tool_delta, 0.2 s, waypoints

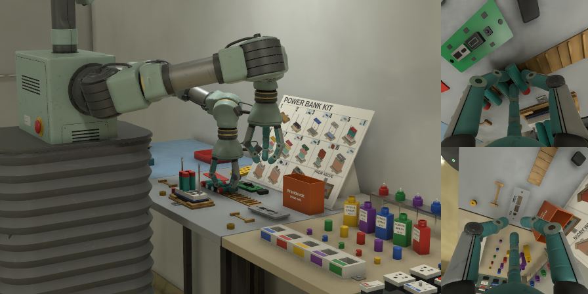R 114 417 1895, -2 100 3, 93 1 38, 25, tips 0 -21 146, 18 10 147, -18 10 146. L 19 558 2127, 0 100 0, 52 0 -86, 20, tips 0 21 147, 15 -9 146, -14 -9 145. Base. Camera 577, 0 20 98, 100 1 0

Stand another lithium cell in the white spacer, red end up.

R518499499503509541501t500500500i500500500m500500500 L500500500500500500485t500493498i500504499m500505499 B500500500
